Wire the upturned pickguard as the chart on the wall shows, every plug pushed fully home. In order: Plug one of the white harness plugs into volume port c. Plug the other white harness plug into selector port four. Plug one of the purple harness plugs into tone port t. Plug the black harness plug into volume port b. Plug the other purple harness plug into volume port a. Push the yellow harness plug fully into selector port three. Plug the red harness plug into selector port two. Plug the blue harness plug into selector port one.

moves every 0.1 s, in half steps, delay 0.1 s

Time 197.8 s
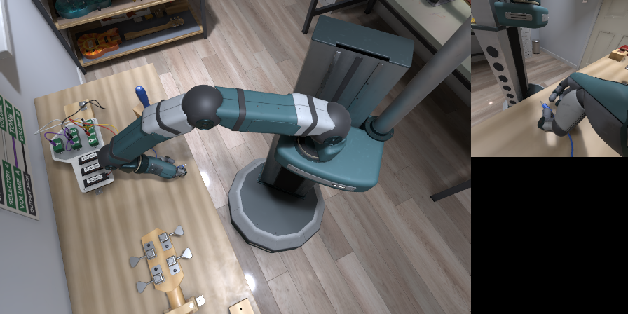C565 R455726345531581550583502445010t517529606i517565608m507543574e484632339

hold
hold
Rt500498500i500502500
R501504501t500495500i500505499
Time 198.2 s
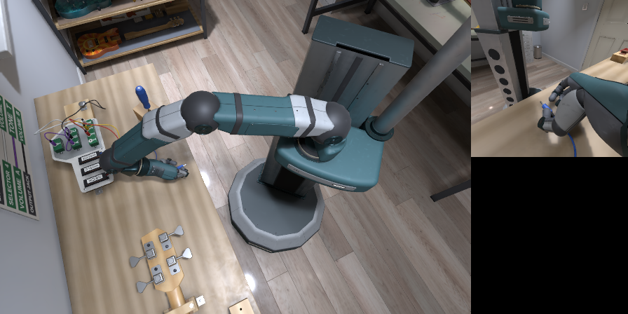C565 R456727345533580550584500445010t517529606i517565608m507543574e484633338

R503508503
R504510502
R503510500
R501510501
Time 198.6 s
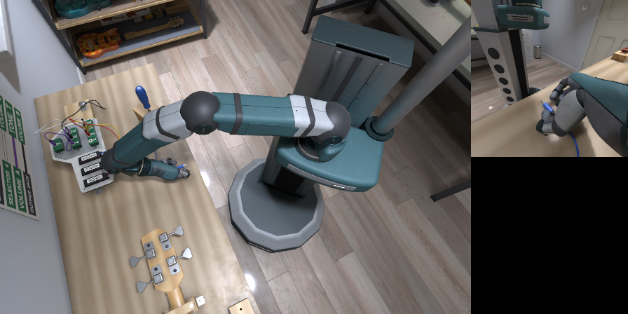C565 R457729345533580550583500445017t517525606i517570607m507543574e484634339

R501510501
R500510500
R500510500
R500510500
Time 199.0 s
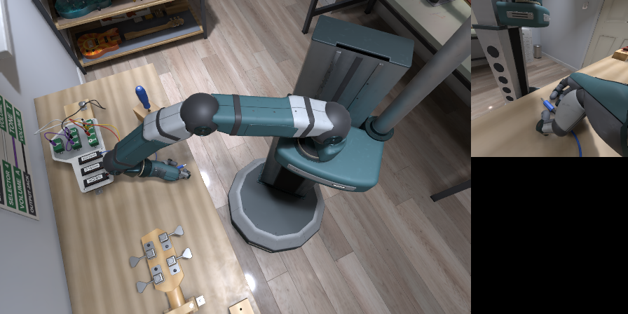C565 R457731345533580550583500445017t518525606i517570607m507543574e483636339

R500500500t499500500
Ri499500501
hold
hold
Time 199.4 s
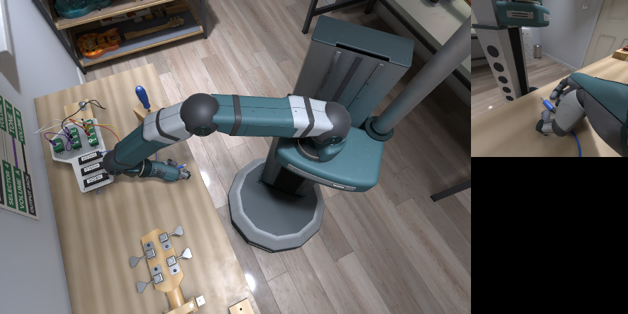C565 R457731345533580550583500445017t517525606i517570607m507543574e483635339

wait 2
Rt500501501i500499501
Rt500505500i500495500
R500502500
R500504500i501495500
Ri501495500
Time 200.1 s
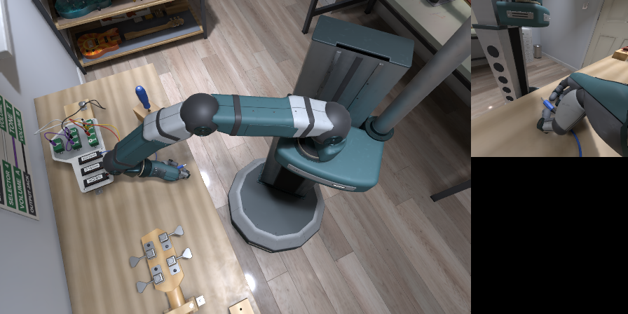C565 R457731345533580550583500445010t518529606i518565607m507543574e483636339

R500504500
Rt499497500i500495500
Ri500496501
R500504500i500496501
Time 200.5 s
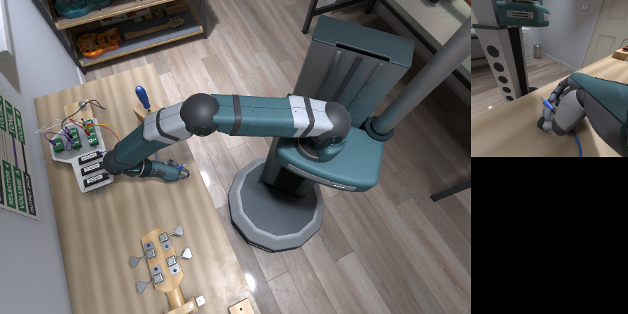C565 R457731345533580550583500445008t518528606i518560607m507543574e483636339

Ri500496501
Ri501495500
Ri501495500
R500504500i501495500
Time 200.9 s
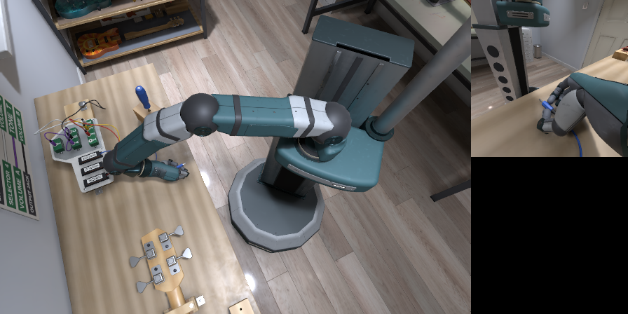C565 R457731345533580550583500445006t518528605i519555608m507543574e483636339

Rt500500501i500499500
Rt500504500i500497498m500500498
Rt500508498i501495496m500500497
Rt500508498i501494496m500500497
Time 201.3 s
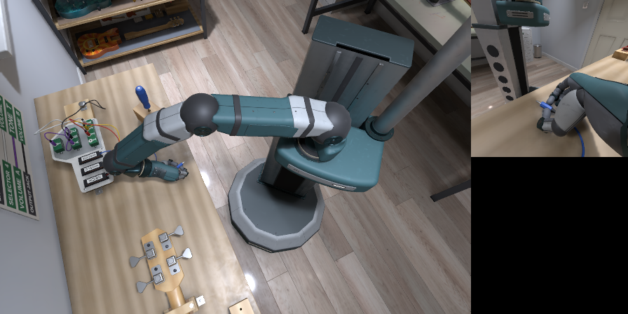C565 R457731345533580550583500445002t518531605i519552607m507544572e483636339

Rt500507498i502492496m500500497
Rm500500497
R501504499m500500497
Rm500500497
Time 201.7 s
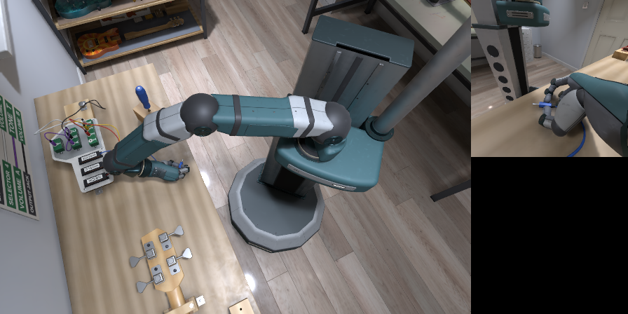C565 R457731345533580550583500445000t519533607i527553609m507544569e483636339

hold
Ri494490493m500500497
R500500500
R499494501t501510493i496484488m500501498
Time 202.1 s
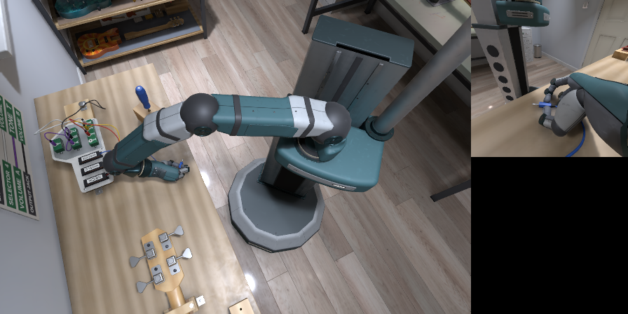C565 R457731345533580550583500445000t518534607i524554609m507544565e483635339

R496486501t502515490i499480484m500501498
R490476504500502503500t502511493i500484488m500501498
R483470505501504507500t502506495i501487491m500501498
R476470507504506516500t502504496i502489492
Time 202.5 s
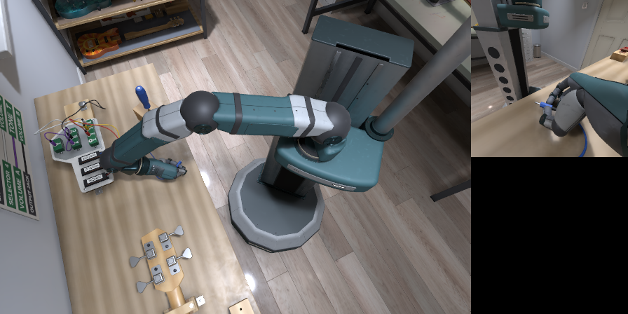C565 R454726346532581550583502444001t518534607i519554609m507545563e484633339

R469472508505510523500i502489493
R467474509508512528500
R464476509508514531500
R462476509506514533500
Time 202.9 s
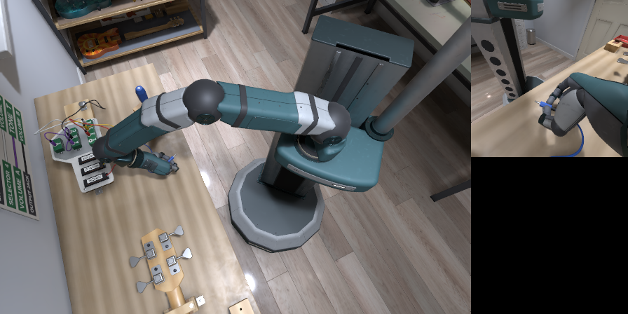C565 R447721348519583552575521437001t519534607i519554609m507545562e487624341

R460478510506514533500
R459480512505514534500
R459482512505514534500
R460484510503514533500t500506496i502488492
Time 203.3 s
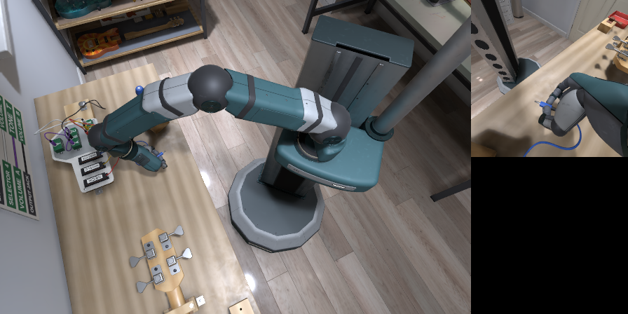C565 R437717350504584554560541431001t519534607i519554609m507545562e490615343

R457484510503516533500t500508495i503487491
R457484510503516533500t500510494i503485489
R459484512503516533500t501512492i503483487
R459486512501516533500t501513491i504482486
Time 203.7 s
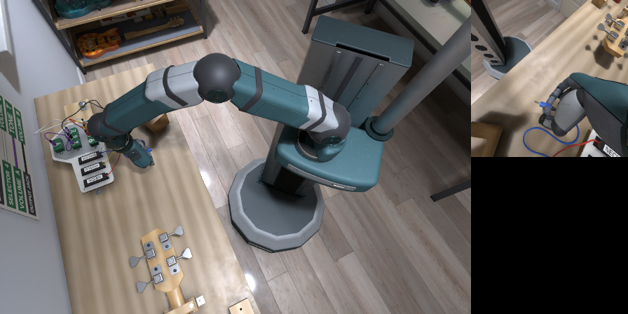C565 R427713353491582556539555426001t519534607i519554609m507545562e494609345

R456486512501516533500t502515490i505480484
R459488512501516533500t501515490
R459488512499516534500
R457490510499514534500
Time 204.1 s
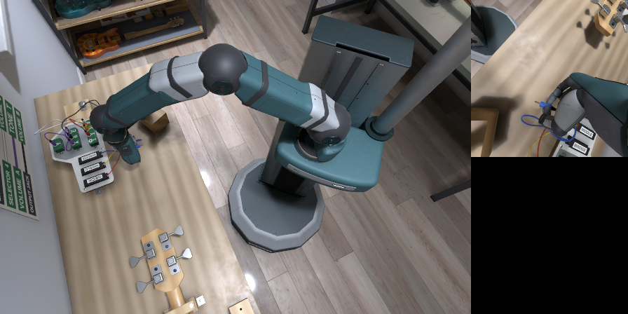C565 R417710355478578558515562423001t519534607i519554609m507545562e496605346

R457490510498514532500
R457490510498516532500
R457492510496516534500
R457492510496514534500
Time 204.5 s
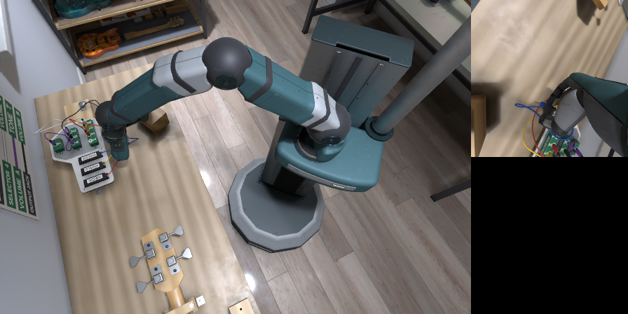C565 R407708358467573560490561421001t519534607i519554609m507545562e498603347

R459492509496514534500
R459492509495514532500
R459494509495514532500
R460496510494512534500
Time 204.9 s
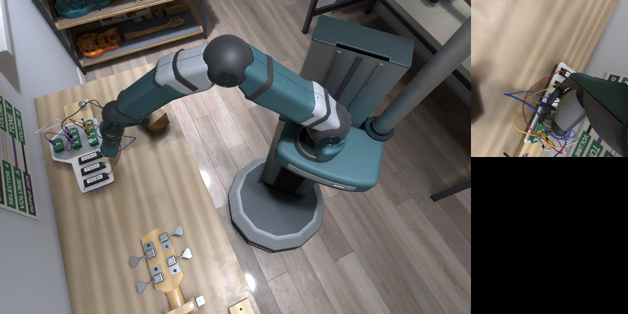C565 R397706360456566562467552421001t519534607i519554609m507545562e498603348

R460496510494512534500
R460496508492512535500
R462498509492512535500t501519488i505479484
R464500509492510532500
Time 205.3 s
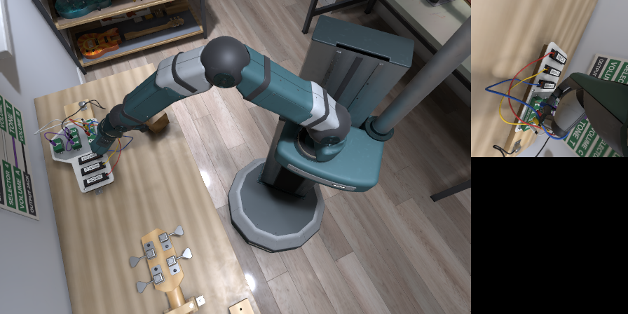C565 R388705363447557563448536423000t519534607i519553609m507545562e496605349

R463502508491510534500
R463504508491510534500
R466504508491508534500
R473506506491506534500
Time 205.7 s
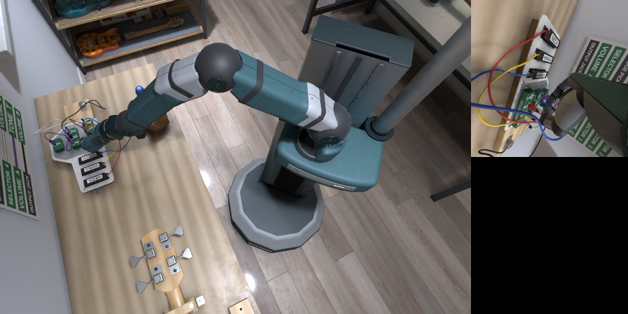C565 R380705365439547563436516425000t518534607i519553609m507545562e493611350

R477506505491506531500
R482510504492504524500
R486514503497502517500
R493512501498500510500t501517489i504481485
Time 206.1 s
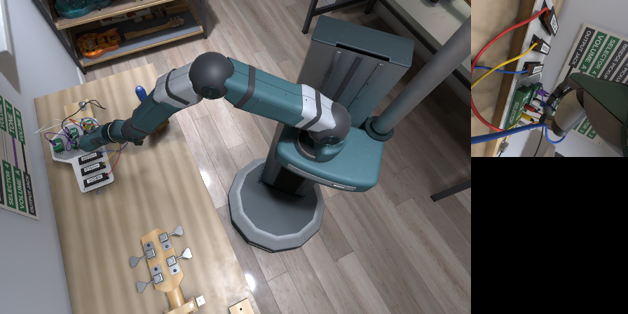C565 R375707366433539563432500427000t518534607i519553609m507545562e489618351

R497506500t501513492i504484489m500500499
Rt500509495i502487492
hold
hold
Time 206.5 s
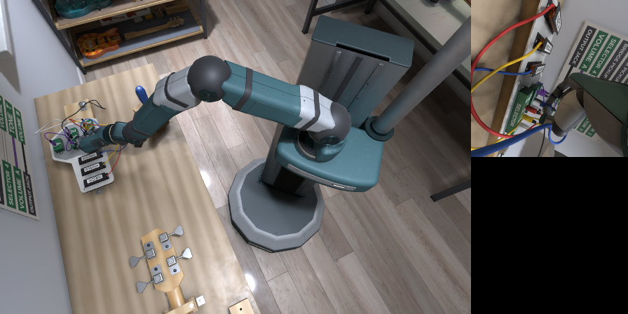C565 R375708366432538563431498427000t518534607i520553610m507545561e489619351

Ri502487492m500500501
R500498500500500500500
R500500500499500501500
R501504499496502501500
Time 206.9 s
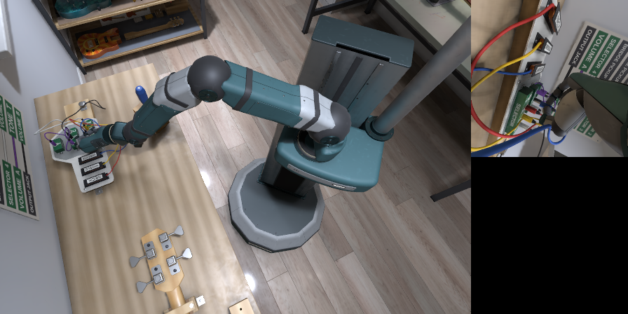C565 R375708366432538563431498427000t518534607i519553610m507545562e489619351

R500508497494502503500
R499508499
R499508499499500501500
R500508500499500501500
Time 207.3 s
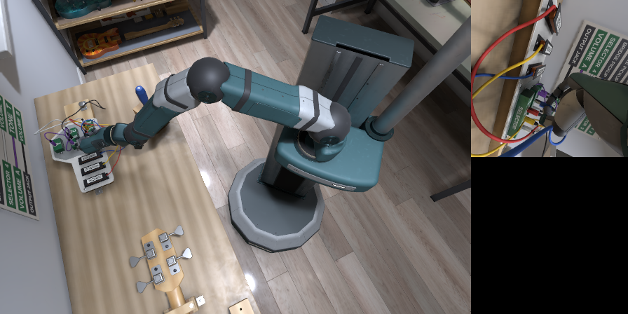C565 R375709365432539562431495428000t518534607i519553610m507545562e488621351

R501506499
R500506500
R500506500
R500504500
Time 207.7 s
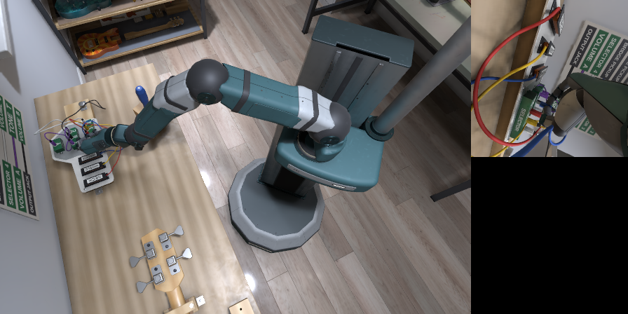C565 R375711365432539562431494428000t518534607i519553610m507545562e487622351

R500504500
R500506500
hold
R500504500t501512493i503486490
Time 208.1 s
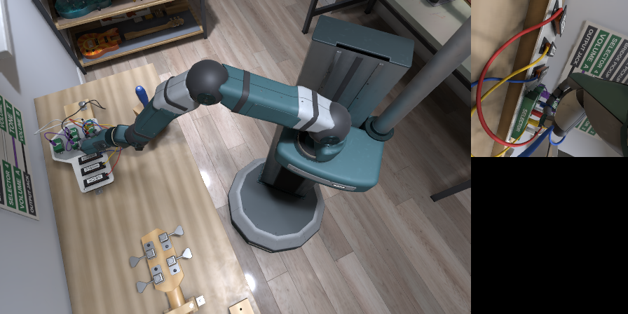C565 R375711365432539562431494428000t518534607i519553610m507545562e487622351

Rt502514492i504484489
Rt502515491i504483487
Rt502518489i504481485
Rt502519488i505480484
Rt503520487i505479483
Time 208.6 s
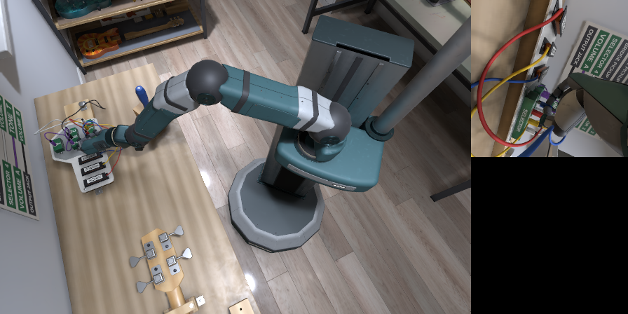C565 R375711365432539562431494428000t518534607i519552609m507545562e487622351

hold
R500504500
R499508499
R499512499
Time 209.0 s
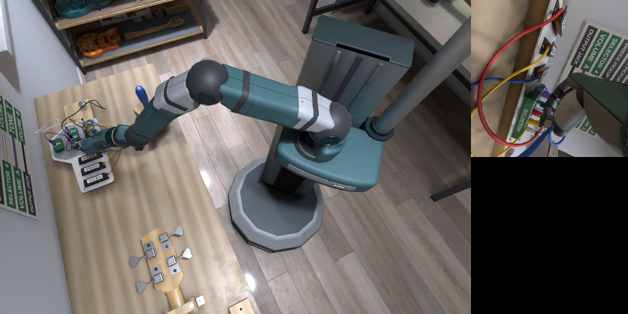C565 R375711365432539562431494428000t518534607i519552609m507545562e487623351

R499514499
R500514500
R500516500
R500518500
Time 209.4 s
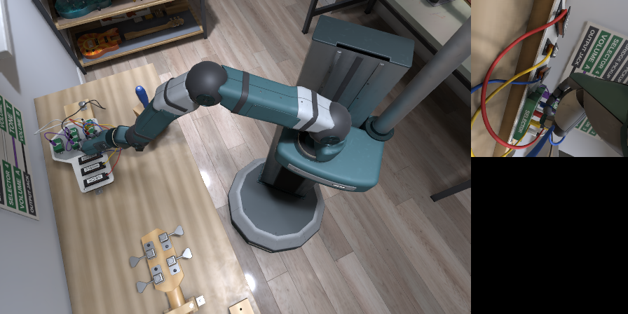C565 R375713365432539562431494428000t517534607i519552609m507545562e487624351

R501518501499500499500
R501520501
R501522501
R501518501
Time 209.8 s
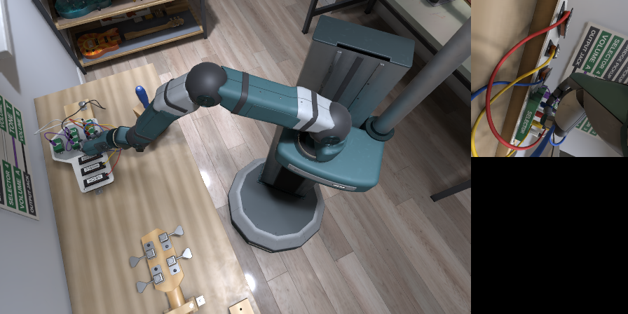C565 R375714365432539562431494428000t516534607i519553609m507545562e486625351

R501518501
R501520501
hold
R501522501
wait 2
R501512501t504519488i505480484m500500501
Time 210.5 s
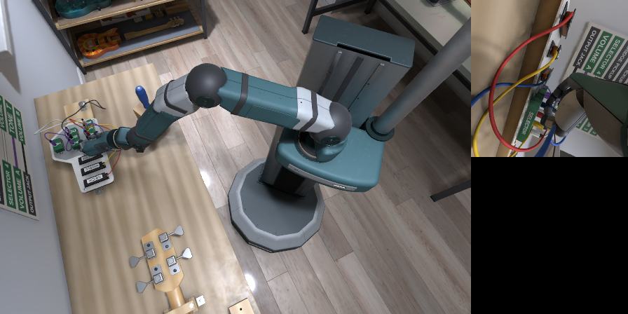C565 R375714365432539562431494428000t516534607i519553610m507545562e486625351

R501504501t503512494i503490491m500498503
Rt502501498i500504497m500498508
R501504501t502495500i499511498
Rt502494501i499512499
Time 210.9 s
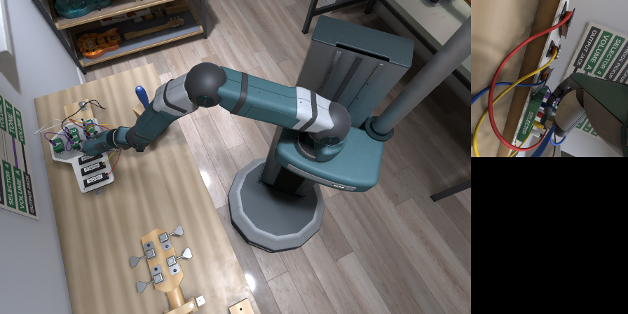C565 R375714366432540562431494428000t517535606i519556608m507543568e486625351

Rt501494501m500500502
R500498500t500498500i500503500m499500504
hold
R506496494i500499500
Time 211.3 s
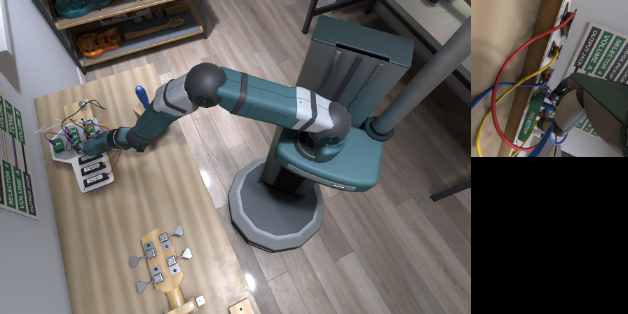C565 R375715366432539562431494428011t518528607i518566608m506543573e486625351

R514492486500498500500
R525488479
R530484474500496500500
R532472472500496500500
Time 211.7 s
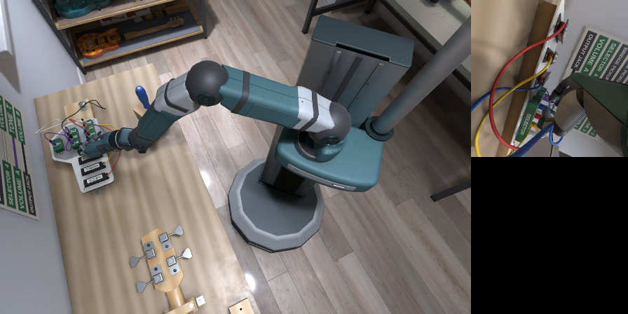C565 R379713362431539561432494427010t518529607i518565608m506543574e488619349

R535458475501496499500
R541442485500498497500
R545432498500500494500
R548434507499502493500
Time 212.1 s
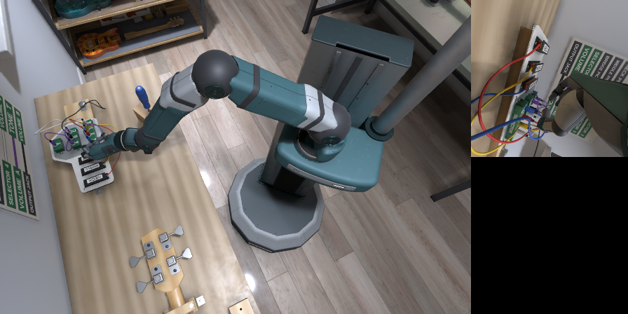C565 R387702358430540559434495425010t518529607i518565608m506543574e496606348

R549444514500502492500
R545452518500504492500
R541458519499504493500
R534462518499504493500
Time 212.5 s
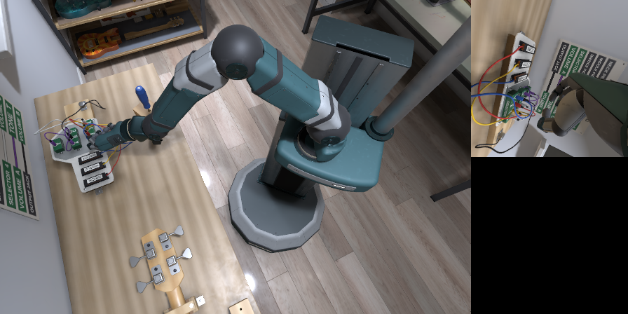C565 R398690360434544560432499427010t518529607i518565608m506543574e506594349

R527466516500502494500
R515478510500502494500
hold
hold
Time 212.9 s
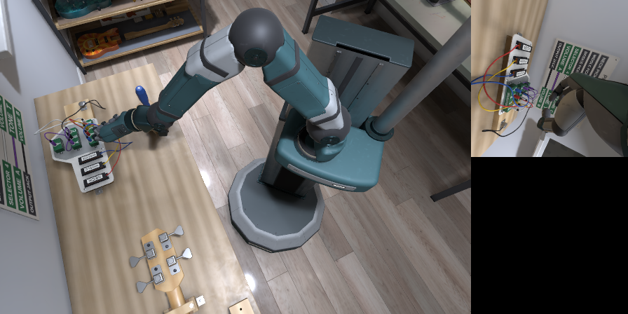C565 R402684362436547561431501428010t518529607i518565608m506543574e512589349

hold
R501500501
hold
hold
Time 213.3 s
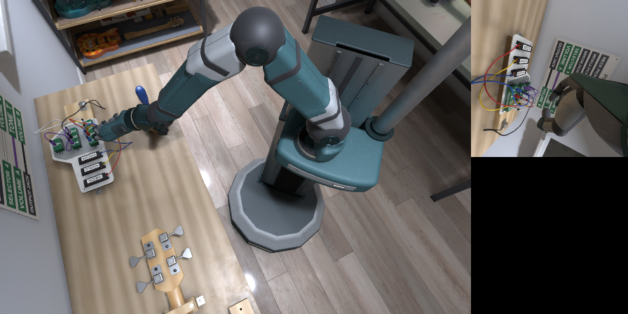C565 R402685363437547562431501428010t518529607i518565608m506543574e512589349

hold
R501500501
hold
R500500500
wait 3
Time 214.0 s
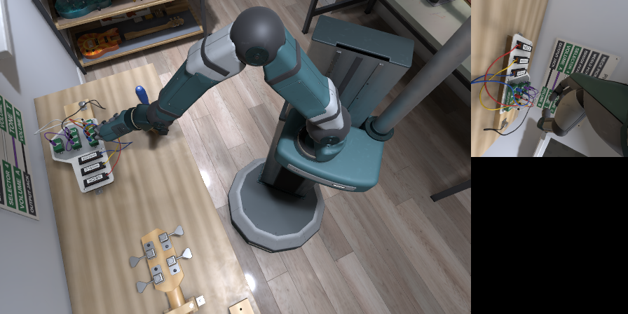C565 R403685363437547562431501428010t518529607i518565608m506543574e512589349

hold
hold
hold
hold
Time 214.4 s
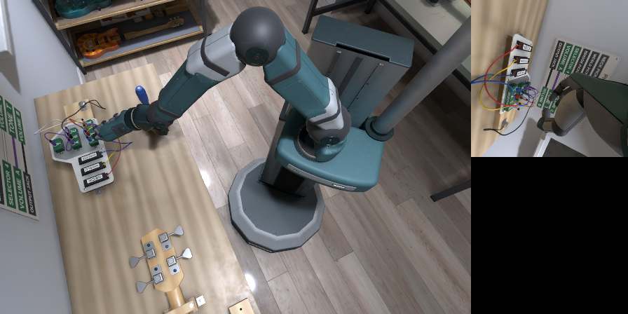C565 R403685363437547562431501428010t518529607i518565608m506543574e512589349

done
